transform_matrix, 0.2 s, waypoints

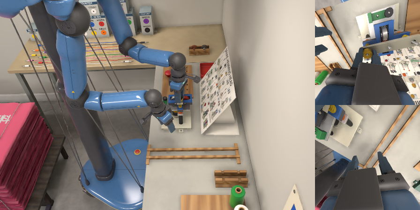R 353 -177 153, 19 18 -97, 68 -74 0, 60. L 413 -39 199, 0 0 -100, 42 91 0, 27. Base. Camera 453 -1087 1175, -10 71 -69, 99 6 -9
right matrix: 0.710 0.678 0.190 0.353 0.654 -0.735 0.177 -0.177 0.260 -0.001 -0.966 0.153; gripper: 0.060
left matrix: -0.909 0.416 0.000 0.413 0.416 0.909 -0.001 -0.039 0.000 -0.001 -1.000 0.199; gripper: 0.027
base: 0.000 0.000 0.000

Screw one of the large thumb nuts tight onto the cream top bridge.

right matrix: 0.710 0.678 0.190 0.354 0.654 -0.735 0.177 -0.177 0.260 -0.001 -0.966 0.153
left matrix: -0.904 0.427 0.000 0.413 0.427 0.904 -0.001 -0.039 0.000 -0.001 -1.000 0.199; gripper: 0.015
